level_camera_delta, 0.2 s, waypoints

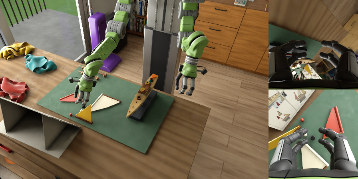R -292 857 820, -40 91 -12, -31 -1 95, 29, tips 18 -23 146, 18 23 146, -18 23 146, -18 -23 146. L 239 735 752, -20 90 -38, 9 -37 -92, 37, tips 19 27 131, 18 -26 131, -18 -26 131, -18 26 131. Base. Camera 935, 1 69 72, 100 -1 0

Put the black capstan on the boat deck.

R499506499500500500499t500500500i500500500m500499500r500500500 L500500500500500500499t500500500i500500500m500501499r500500500 B500500500
